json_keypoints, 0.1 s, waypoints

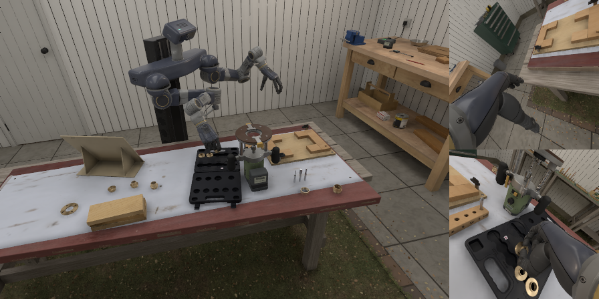R 462 -242 65, 15 13 -98, 88 -47 7, 0, tips 18 35 105, 19 56 107, 7 45 63, -10 43 56, -22 42 51. L 438 344 163, 0 0 -100, -100 0 0, 96, tips 15 12 123, 21 -106 124, 4 -106 125, -13 -107 122, -28 -104 102. Base. Camera 1156 -1069 774, -51 66 -55, 81 58 -6
{"right": {"points": [444.7, -257.9, 182.2, 453.3, -237.4, 63.9, 471.0, -246.8, 65.2], "thumb": [18.0, 35.4, 105.1], "index": [19.4, 55.8, 107.3], "middle": [6.8, 45.1, 62.8], "ring": [-10.4, 43.1, 55.7], "little": [-21.9, 41.6, 50.6]}, "left": {"points": [438.3, 344.2, 283.5, 380.0, 344.0, 163.6, 496.0, 344.0, 163.4], "thumb": [15.1, 12.0, 123.1], "index": [21.1, -105.7, 124.2], "middle": [4.0, -106.2, 125.3], "ring": [-12.5, -106.9, 121.5], "little": [-28.1, -104.4, 102.2]}, "base": [0.0, 0.0, 0.000]}

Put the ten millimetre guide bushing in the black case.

{"right": {"points": [465.3, -220.4, 174.5, 474.4, -196.9, 56.8, 492.3, -205.7, 58.1], "thumb": [18.8, 41.2, 102.7], "index": [20.6, 47.2, 102.1], "ring": [-10.1, 42.5, 55.8], "little": [-21.5, 41.6, 50.6]}, "left": {"points": [438.1, 343.5, 283.8, 380.0, 343.4, 163.9, 496.0, 343.4, 163.8]}, "base": [0.1, -0.1, 0.000]}
